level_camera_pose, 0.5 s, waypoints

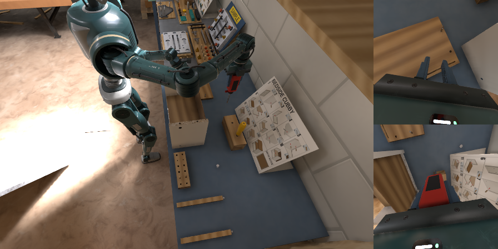R 235 614 631, 0 100 -5, 98 1 21, 42. L 19 807 830, 51 82 -25, -45 1 -89, 30. Base. Camera 1712, 1 85 53, 100 -1 0
R559653408500600495598501521042 L505702458551582475455501411030 B500500500

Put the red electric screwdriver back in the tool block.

R567657385501600495598500521020
